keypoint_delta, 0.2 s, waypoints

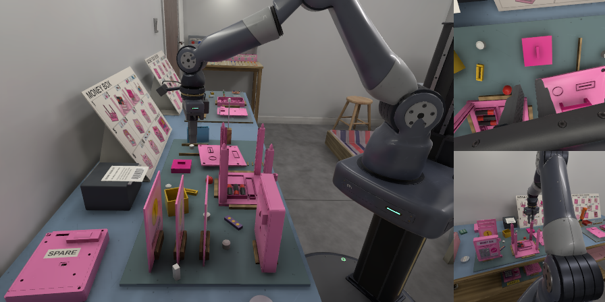R -91 319 743, -2 100 -1, -24 0 97, 20. Base. Camera 443, 2 44 90, 100 -4 0

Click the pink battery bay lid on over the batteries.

R482522516497500500511499503 B500500500
